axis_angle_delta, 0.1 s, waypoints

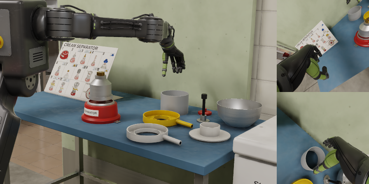R 647 -452 187, 0 0 -100, 97 -26 0, 96, tips 15 -11 123, 21 103 124, 4 102 125, -12 101 122, -29 101 104. L 494 143 314, -1 0 -100, -87 49 1, 25, tips 16 -19 106, 17 -74 107, 7 -43 74, -10 -40 66, -21 -40 59. Base. Camera -1216 -840 524, 94 27 -22, 28 -96 1

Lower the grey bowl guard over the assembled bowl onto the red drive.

right position: 0.5 -1.5 -3.0; rotation: 0.07 0.20 -0.98 0.4; thumb: 0.0 -2.1 -1.3; index: 0.0 2.1 -1.2; middle: 0.0 2.0 -1.1; ring: 0.0 2.1 -1.1; little: 0.0 2.0 -1.6
left position: 0.0 0.1 0.0; rotation: -0.50 0.62 0.60 0.5; gripper: 2.6; index: 0.0 0.0 0.1; middle: 0.0 0.0 0.0; ring: 0.0 0.0 0.0; little: 0.0 0.0 0.0
base: 0.0 0.0 0.0
